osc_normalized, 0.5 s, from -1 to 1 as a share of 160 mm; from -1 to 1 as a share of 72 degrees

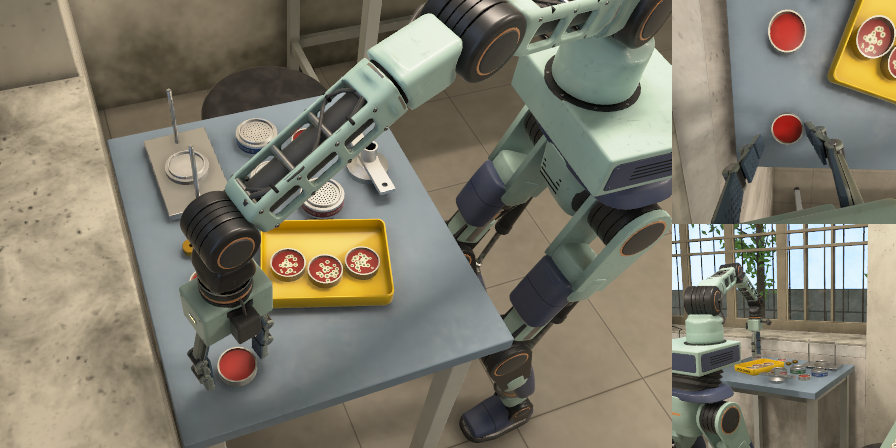R 668 220 42, 1 0 -100, -95 -31 -1, 71. Base. Camera 733 699 929, -24 -58 -78, -95 32 5

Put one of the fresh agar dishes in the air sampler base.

[-0.032, -0.040, -0.033, 0.000, 0.000, 0.000, -0.03, 0.000, 0.000, 0.000]
